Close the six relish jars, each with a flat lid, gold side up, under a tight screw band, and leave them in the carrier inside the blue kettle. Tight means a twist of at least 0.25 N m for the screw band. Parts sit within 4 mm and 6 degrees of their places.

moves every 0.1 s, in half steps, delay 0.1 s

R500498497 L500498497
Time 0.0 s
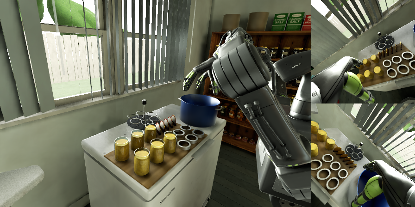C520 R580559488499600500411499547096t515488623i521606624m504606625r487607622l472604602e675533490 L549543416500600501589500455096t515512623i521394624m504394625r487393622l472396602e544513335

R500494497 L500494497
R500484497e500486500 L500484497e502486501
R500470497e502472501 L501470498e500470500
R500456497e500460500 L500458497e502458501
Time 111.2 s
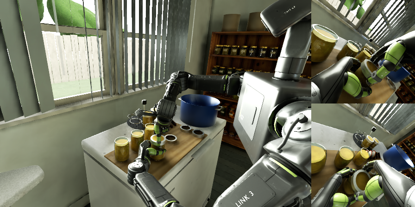C520 R508606419500600500496500600065t516508624i524588625m506588625r490540560l479540555e535545462 L508617419574521563565501424060t515490625i521416625m504415625r487415622l472418609e530598308

Rt501520498i499492500m500492499
Rt500510500i500496500m500496500r500500499e498482499
R502496501t500501500i500499500m499500500r500499502l500499501
R502494501t500498500i500502500m500502500e498482499
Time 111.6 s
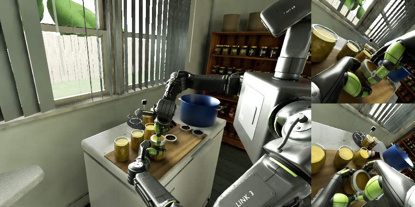C520 R508606419500600500496500600066t516507624i524588625m506588625r490541558l478541553e535543462 L508617419574521563565500424060t515490625i521416625m504415625r487415622l472418609e530598308

Rt500497500i500504500m500504500
R502494501502496501500t499492500i500510500m500509500r500500502l500500502
R503498500500492500500t499491500i500507500m500506500l501499502
R503498500500470500500t499493500m500504500r500500502l501499503
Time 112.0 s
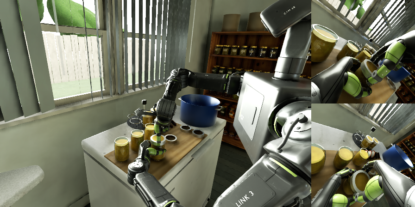C520 R508605420500600500495500600075t517502625i524592626m506593625r490540560l478540554e535541462 L508617419574521563565500424060t515490625i521416625m504415625r487415622l472418609e530598308

R503498500500438500500t499499500r500500502l501499503
R502496501499416502500r500500502l500500502
R503496500499404502500r500500502l500500502e532466551
R503498500500398500500r500500502
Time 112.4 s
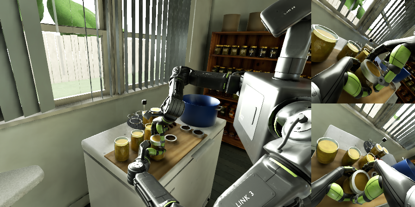C520 R508605420500600500456500590085t515497625i524596626m506596625r490540563l479539558e538538467 L508617418574521564565500424060t515490625i521416625m504415625r487415622l472418609e530598308

R501498498500398500500r500500502
R503498500500398500500e564482571
R503496500499398502500r500500501
R504498498497398500500e576486565
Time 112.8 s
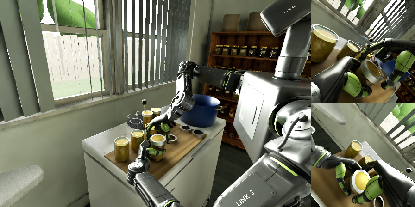C520 R507605420500600501406500533084t515497625i524596626m506596625r490540565l479539559e548532481 L508617419574521564565500424060t515490625i521416625m504415625r487415622l472418609e531598308

R501498498498400499500
R501496498498408499500
R500496500497424500500e529468514
R498498499497434500500
